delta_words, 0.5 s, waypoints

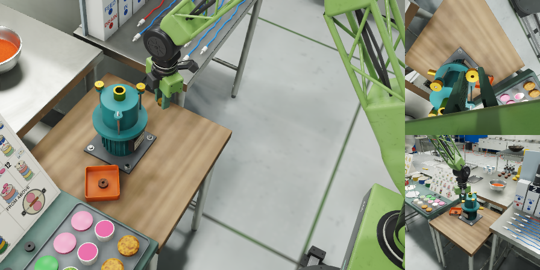R 4 945 843, 0 100 0, 58 0 -81, 23. Base. Camera 1190, 10 78 62, 99 -12 0

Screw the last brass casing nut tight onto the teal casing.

R left 84 up 33 near 30 ccw 24 close 23 B500500500
